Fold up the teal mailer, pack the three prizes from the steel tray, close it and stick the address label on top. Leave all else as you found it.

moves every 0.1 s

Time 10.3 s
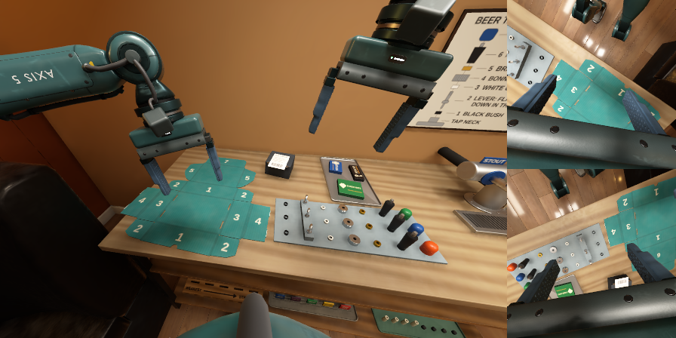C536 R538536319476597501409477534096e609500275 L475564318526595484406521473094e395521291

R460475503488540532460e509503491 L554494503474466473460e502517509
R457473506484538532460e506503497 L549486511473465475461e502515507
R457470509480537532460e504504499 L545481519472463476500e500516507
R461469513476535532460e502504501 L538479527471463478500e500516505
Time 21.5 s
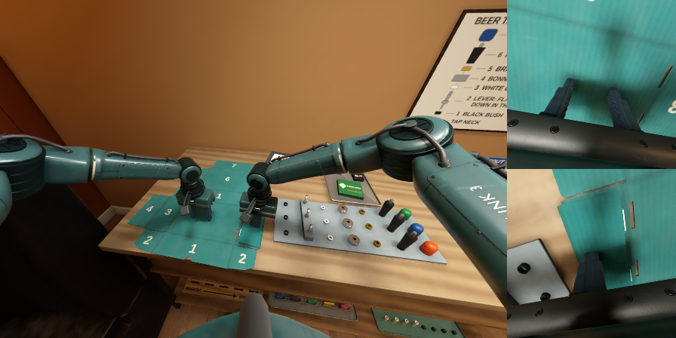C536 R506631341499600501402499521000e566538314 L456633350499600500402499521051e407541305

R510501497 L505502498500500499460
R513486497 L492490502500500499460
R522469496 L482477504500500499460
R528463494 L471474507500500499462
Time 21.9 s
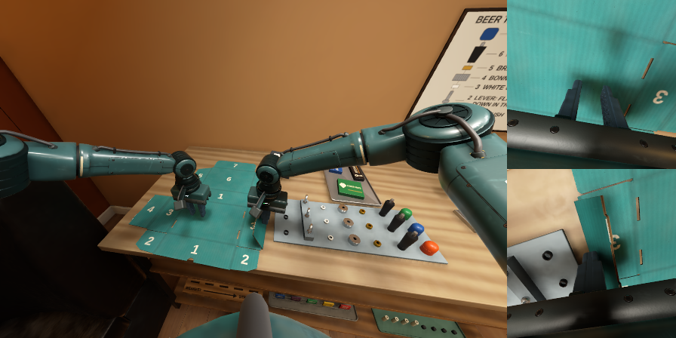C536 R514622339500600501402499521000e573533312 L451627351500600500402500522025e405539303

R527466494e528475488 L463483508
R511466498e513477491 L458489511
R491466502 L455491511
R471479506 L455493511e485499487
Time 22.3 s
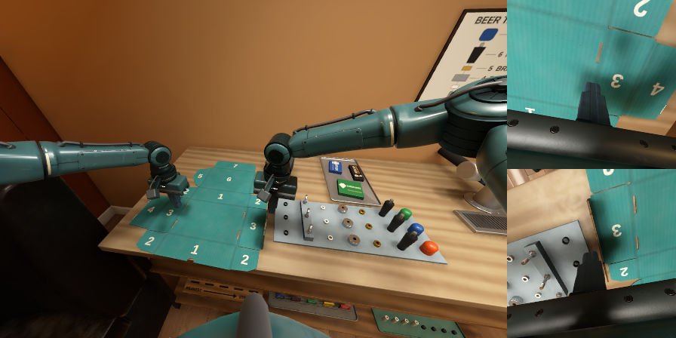C536 R515607339500600500402500521000e580524308 L432622355500600500402500521000e396538297

R457496510 L455495511e488500489
R452509511 L454496511e490501491
R453516510 L455498510
R455521510 L455502510
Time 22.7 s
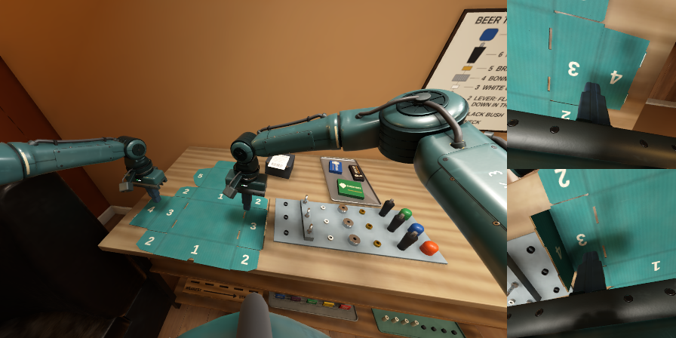C536 R495611343500600500402500521000e561529312 L413620359500600499402501521000e392539292

R456525510 L455506510501500500500
R457526510e452526498 L455508510
R460524509 L458509509
R475514506 L475506506
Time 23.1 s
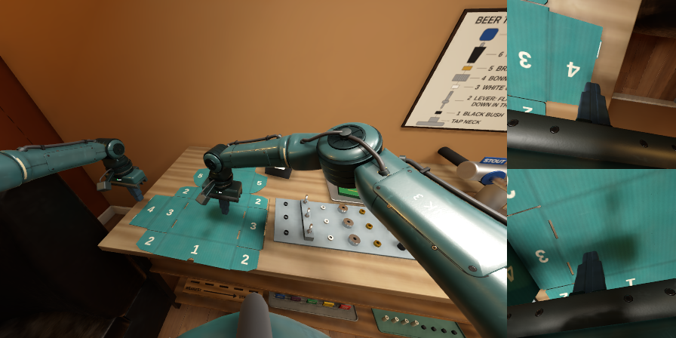C536 R477621347500600499402500521000e541541312 L394624363501600500402501521000e391544292

R492505503 L492502502
hold
hold
R493518502 L493517495500498501500e499504500
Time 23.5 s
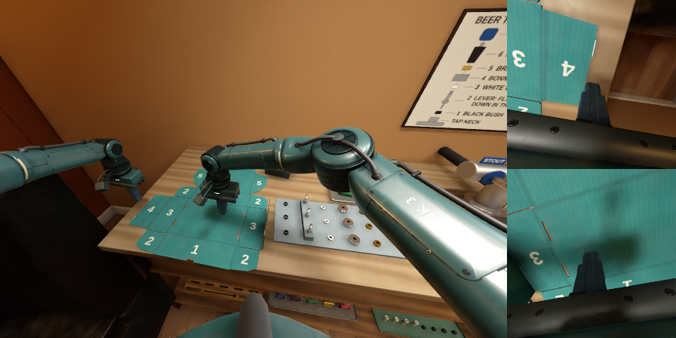C536 R476622348500600500402500521000e538542311 L393624363500600500402500521000e391545292

R487533504 L488531491e499509498
R489532502e485531493 L491530493500498500500e498512500
R496521501e492522497 L497518498
R501510500e499510499 L500507500
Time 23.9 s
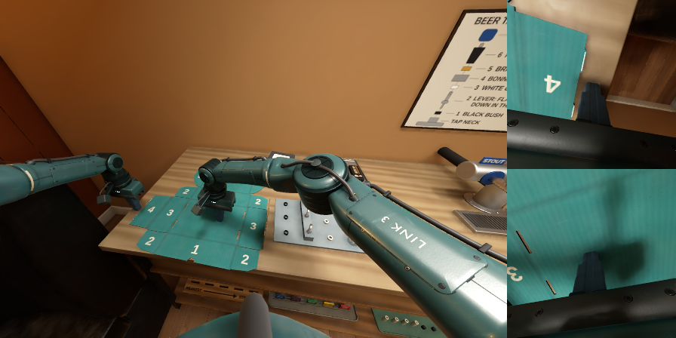C536 R472632349499600500402499521000e532553310 L390634361500600501402500519000e390549293

R501509500e500506500
hold
hold
R501511500 L504505500
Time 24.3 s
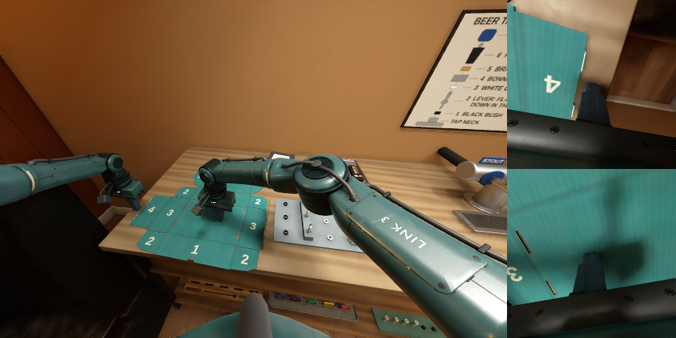C536 R472632349499600500402499521000e532554310 L390634361500600500402500519000e391549293

R501513500 L508504500
R500514501 L512503500
R498514501 L512502501
L509501501
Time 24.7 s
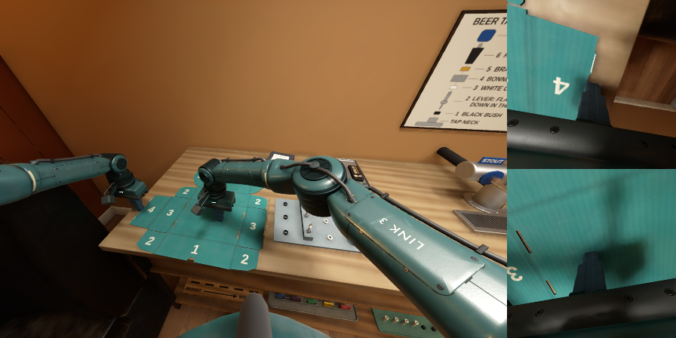C536 R472632349500600500402500521000e531554309 L393634361499600500402499519000e391548293

R498514501500500500500
L505498502
L505495502
L506490501
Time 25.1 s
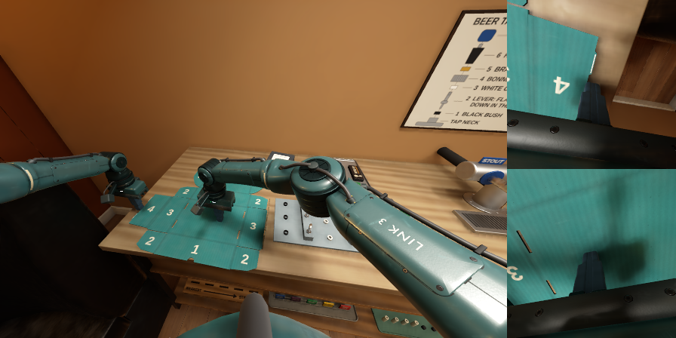C536 R472632349501600500402501521000e531554309 L393632361499600501402499518000e390548293

L508485501
L511482500
L514481499
L518482499499501498500
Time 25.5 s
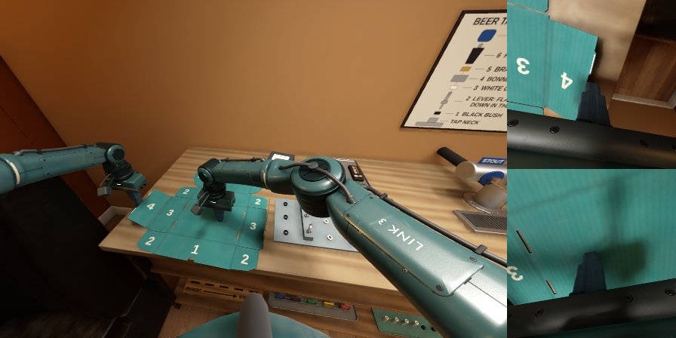C536 R472632349501600500402501521000e531554309 L396624361499600501402498518000e388544291

L519485498e499489498
L515493499e501492501
hold
hold
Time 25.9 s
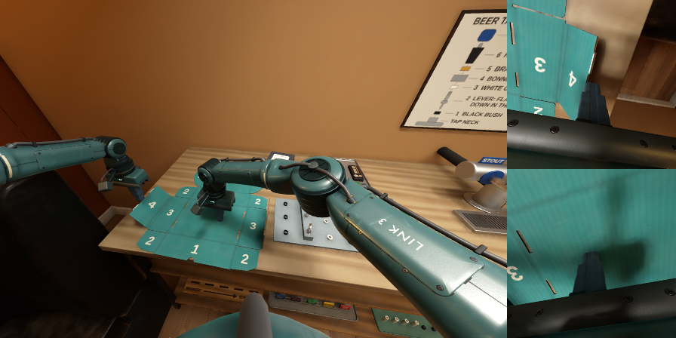C536 R472632349501600500402501521000e531554309 L400619360499600501402499519000e388540290

hold
R500514501 L489517505
R501514500 L476529509
L480533508
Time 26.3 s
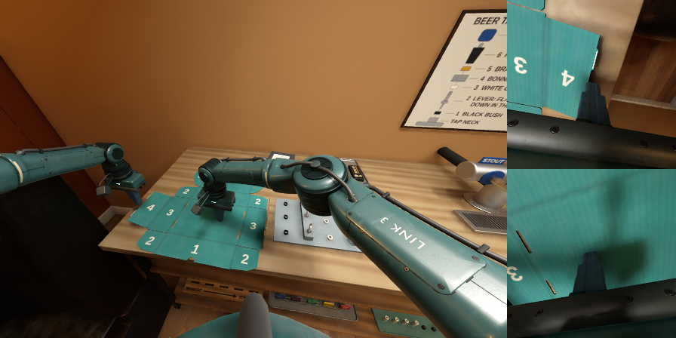C536 R472632349500600500402500521000e532554309 L393627362500600500402500519000e389544291

L490528505500500500500
L500518502
L505507500
L506497500
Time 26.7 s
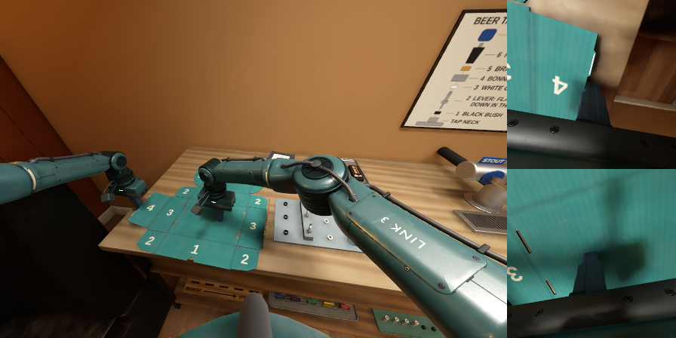C536 R472632349500600500402500521000e532554310 L394633362500600500402500519000e391548293

L505490500
L508485499
L512482498e497484496
L517484497
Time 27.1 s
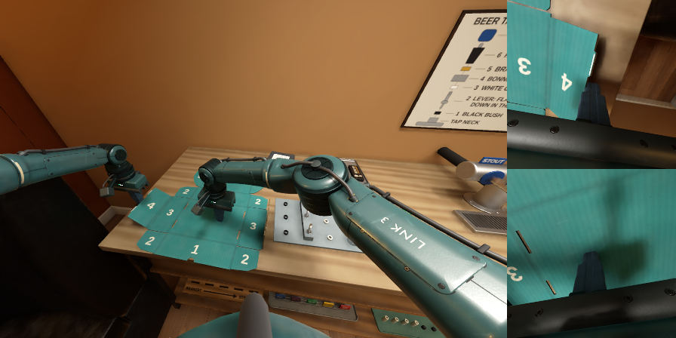C536 R472632349500600500402500521000e532554310 L398625361500600501402499519000e389544291

L521487497
L525491496
L527495495
L528500495
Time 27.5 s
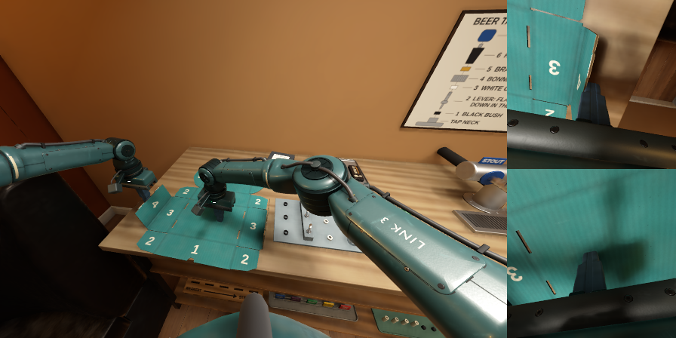C536 R472632349500600500402500521000e532554310 L408620359499600501402499519000e389540291

L528504496
L527510497
L525516497
L518521498e508505509
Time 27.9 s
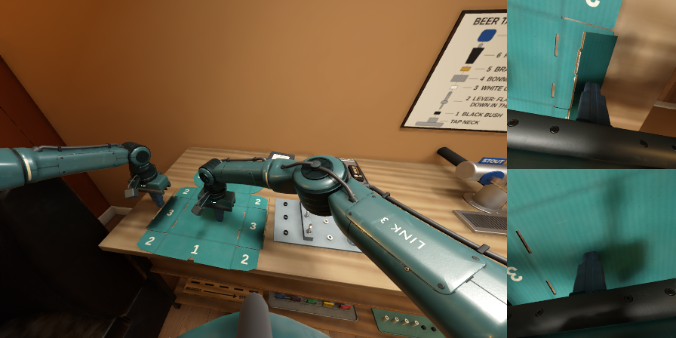C536 R472632349499600500402499521000e532554310 L419624357500600501402500519000e391540293

L511523499e507507508
L506522500e506508507
L502518501
L500511501
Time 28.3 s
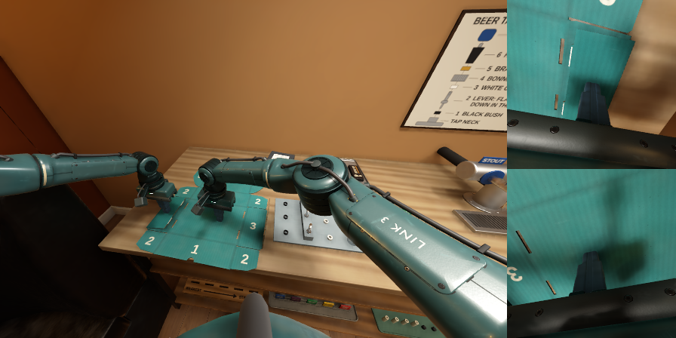C536 R472632349499600500402499521000e532554310 L422631356500600501402500519000e393542295

R502511499 L497503502499500500500
R504496494 L489487504
R509480485 L477472504
R515477472 L468473501
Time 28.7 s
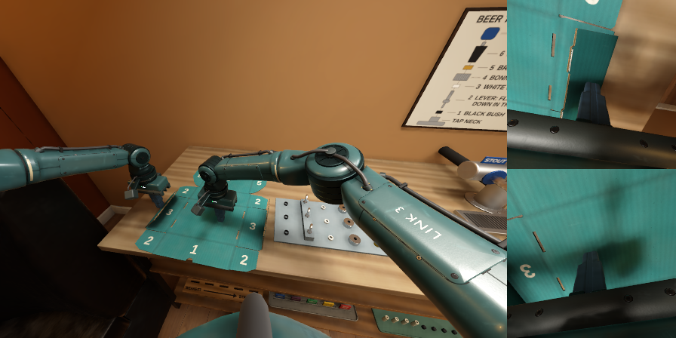C536 R475627344500600500402500521000e537549311 L415624357500600500402500519000e391540292

R521485459e535468508 L463485494
R524494455e533471505 L470498479e480496476
R526495455499500500500e530475502 L481506463e474500467
R529496456e529479500 L490510454e471507461
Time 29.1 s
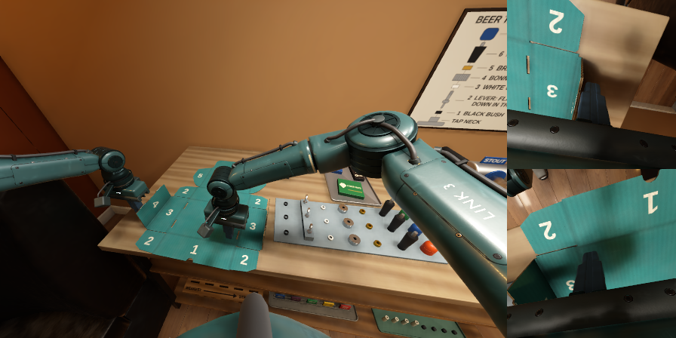C536 R486624325500600501402500520000e551537313 L404623345500600500402500519000e382539282

R533498461e530482499 L493511456
R541503474e535487498 L499517468
R547508486499499500500e538493497 L505523482
R544514493 L505523492
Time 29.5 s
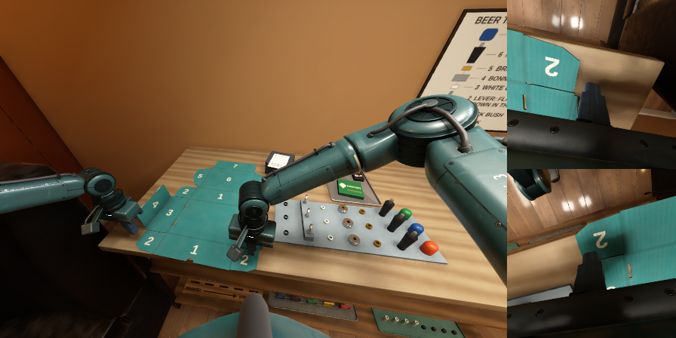C536 R504626315499600500402499520000e566531312 L404631333500600500402500519000e376543271

R535518496499499499500 L504518498
R519519498 L501510500
R506518500
R500512501500500500500
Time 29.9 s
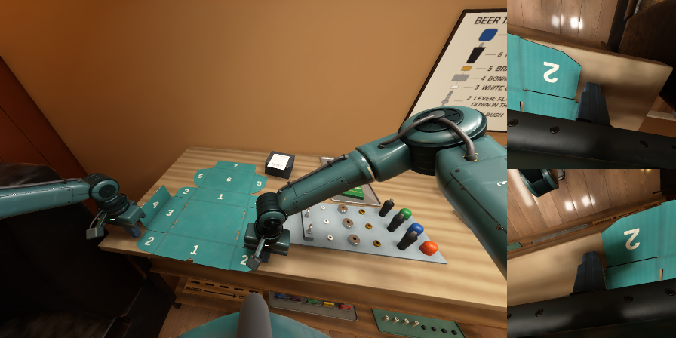C536 R511633314500600500402500519000e573535313 L405634333500600500402500519000e376544273

hold
hold
R496503500 L504504499
R492503500 L507503498
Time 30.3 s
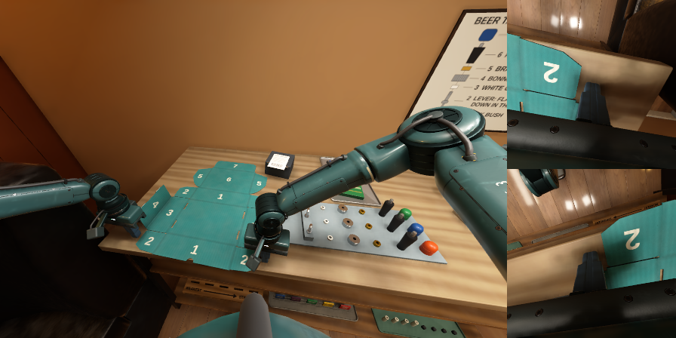C536 R511633314501600500402501519000e573535313 L405634333499600500402499519000e376544273

R489502500 L511502497
R487502500 L511501496
R491502500 L507501497
R493501500 L503500499
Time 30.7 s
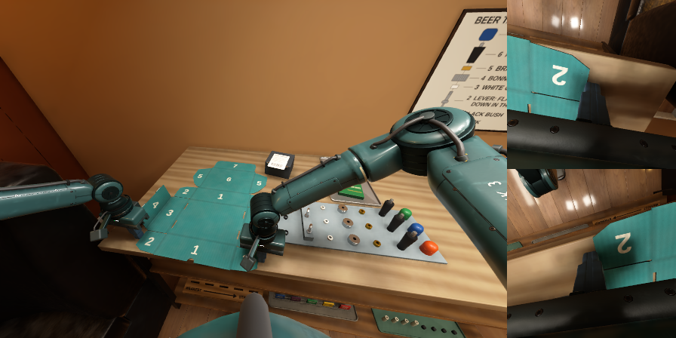C536 R509633314502600500402502519000e570535313 L408634332499600500402499519000e376544273

R494499500 L503498500
R493496500 L503495500
R494490501 L504490500
R493485501 L506486499
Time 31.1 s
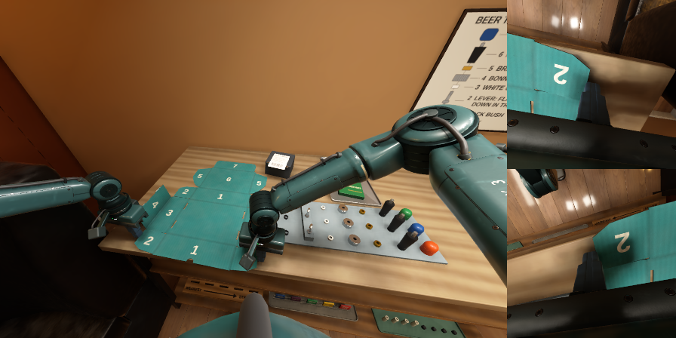C536 R508630314502600500402502519000e570534313 L408631332499600500402499519000e376544272

R491482502e499488498 L508483498
R490481502 L510482498
R486481502 L513482498
R485484502 L514485497
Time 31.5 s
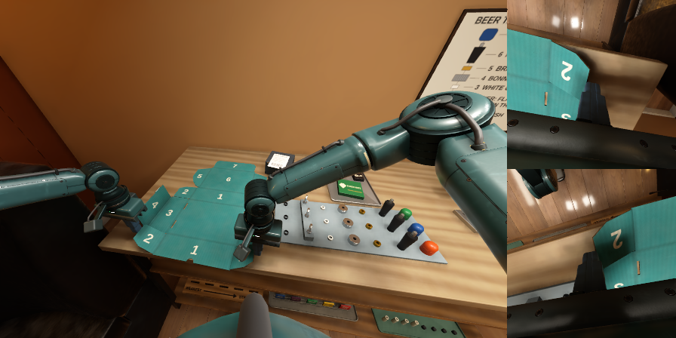C536 R505622315502600500402502519000e570529312 L411623331499600501402499519000e375542271

R488490502 L511492498
hold
R495501501
hold
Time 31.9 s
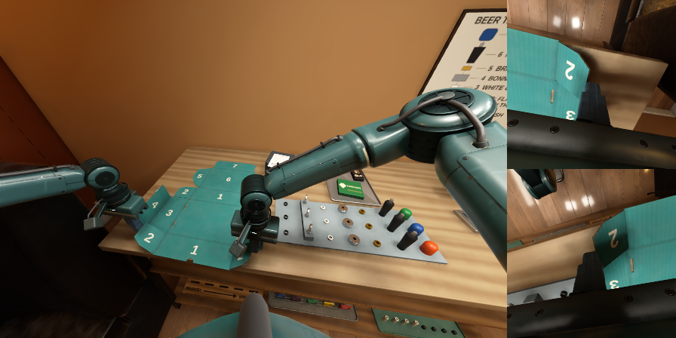C536 R504621315501600500402501519000e569528312 L412621331499600501402499519000e375541271

R497503500 L501504500
R507511498 L492512502
R516520496 L483521504e500502500
R515524497 L484525503
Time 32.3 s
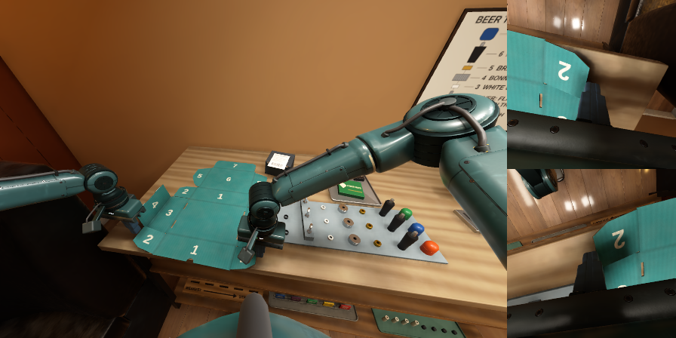C536 R508626314500600500402500519000e572530312 L408627332500600500402500519000e376541270

R508522499e501510502 L491521502
R500514500 L500514500
R494505501 L505505500
R494497502 L506497499
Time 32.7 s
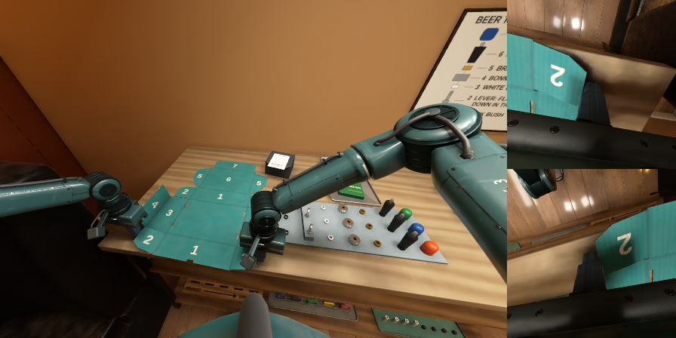C536 R508631314500600500402500519000e571534312 L408632332500600500402500519000e376543272

R495491501 L506491499
R492485501 L508485498
R487481502 L513481497
R482481504 L517482496
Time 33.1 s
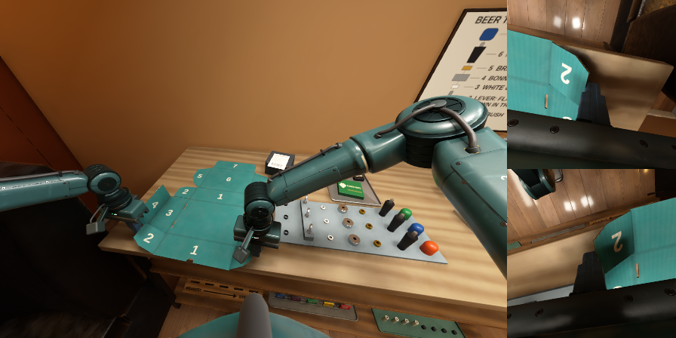C536 R504624315500600500402501519000e569531312 L412625331500600500402500519000e376541271

R478484505 L521485495
R475489505 L525490494
R473494506e476499501 L527494494
R472497506 L528497495
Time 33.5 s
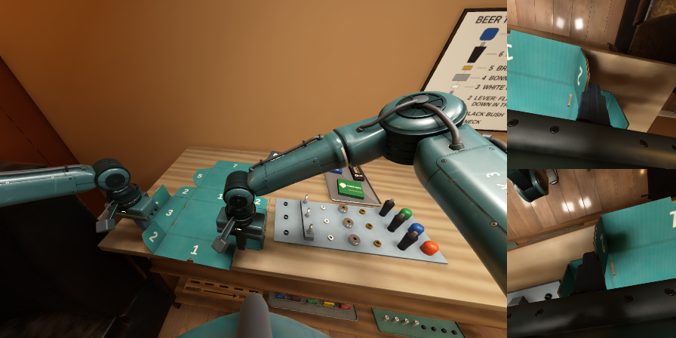C536 R493620317500600500402500519000e562530312 L423620329500600500402500519000e377539273

R473502506 L527502495
R476510505 L524510495
R479516505 L521516496
R485519503 L515520497
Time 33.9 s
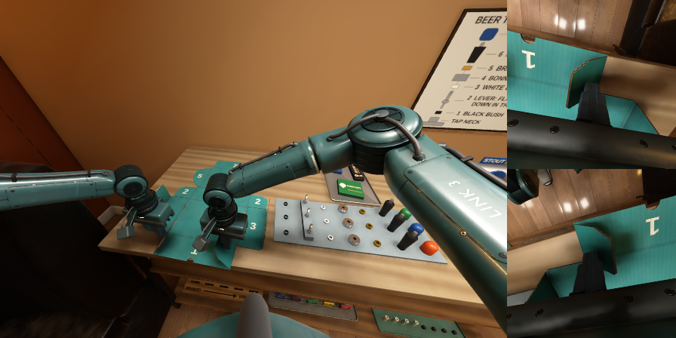C536 R483624319500600500402500519000e551535313 L433625327500600500402500519000e381540280

R490520502 L510520498e507504511
R494518501 L506518499e506502509
R497514501 L503514500e504503506
R499508501 L501508500e502503503
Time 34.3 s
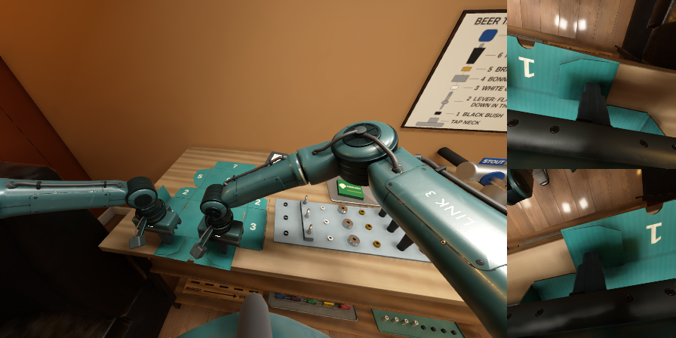C536 R481632319500600500402500519000e547540313 L435632326500600500402500519000e383542284

R500503500 L500503500e501502501
R500504500 L500504500
R500506499 L499505499
R496506493 L496505493
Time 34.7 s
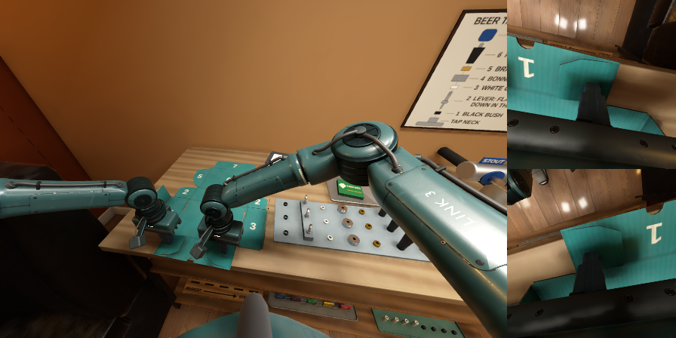C536 R480631319500600501402500519000e547541313 L435632327501600501402500519000e383542284

R492506486 L492506485
R489506480 L489506480
R488506479 L488506479
R489506480e486500497 L488506480e488510480
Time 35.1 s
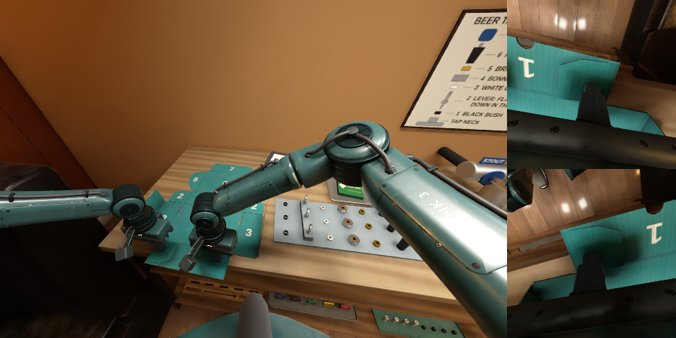C536 R476631312500600501402500519000e543540313 L431632320501600502402500519000e379543277

R490506481 L489506481
R493506486 L493506486
R498503493 L495503493498500501500
R510487497 L489487500
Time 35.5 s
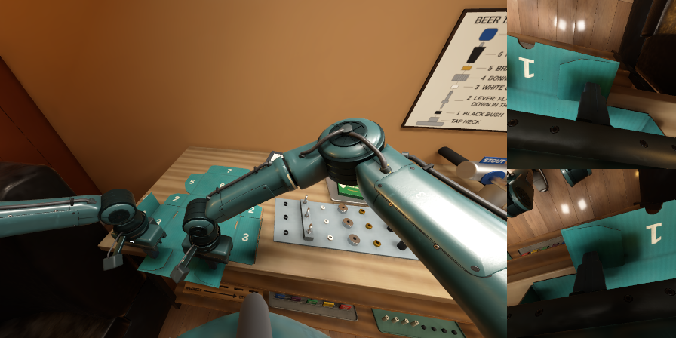C536 R475631308500600501402500519000e540539312 L428631315500600500402500519000e376545272

R523472498 L479471507
R535471502 L470471516
R542483507e541481501 L466483524
R535494524e533490500 L477494536
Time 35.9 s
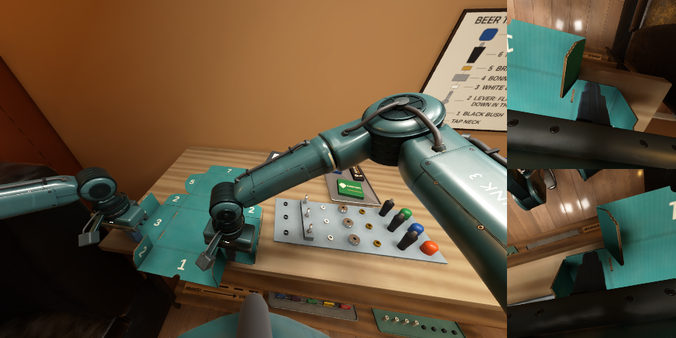C536 R490621311500600500402500519000e555530313 L415621324500600500402500519000e373543266

R524499540e524502501 L493499546
R516502548e515510502 L505501551
R513503550e508512502 L509502551501500500500
R511503551 L510502550
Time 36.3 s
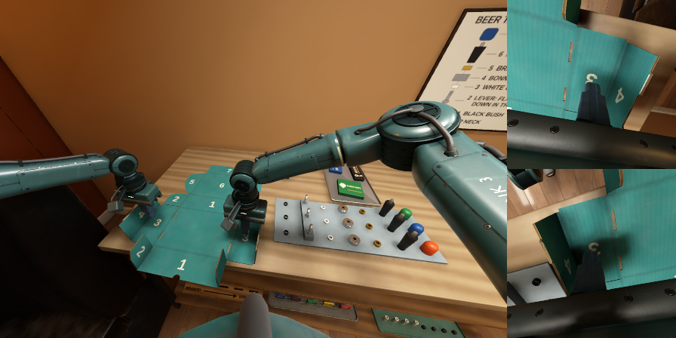C536 R497621331500600499402500519000e563533313 L417622346500600499402500519000e382542281

R510503551501500500500 L510502550e532502539
R511503552 L511502551
R513503548 L508503550
R521506536501500499500 L495506541
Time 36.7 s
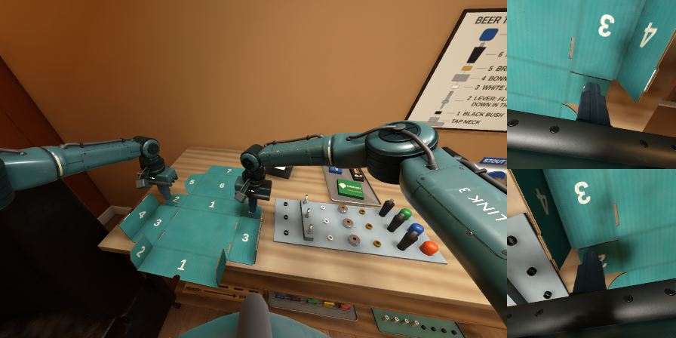C536 R502623353500600499402500519000e562540314 L421624367500600499402500519000e397545298

R529509521 L480509530
R533515506e521504499 L470515518
R530519495e523502498 L469520507
R517520494e514504498 L480521502
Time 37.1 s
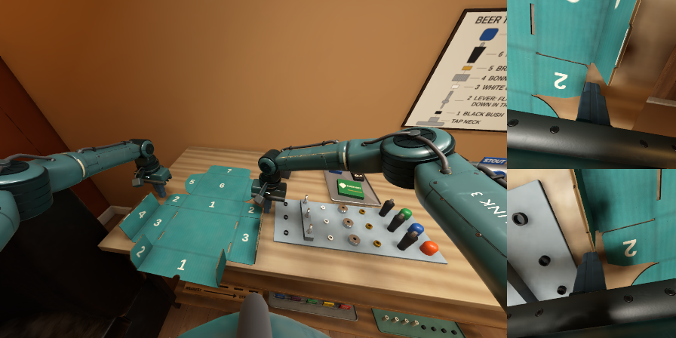C536 R515630355500600500402500519000e570543314 L410631374500600499402500519000e404552302

R506518497 L492518500
R500512499 L499511500
hold
L500501501
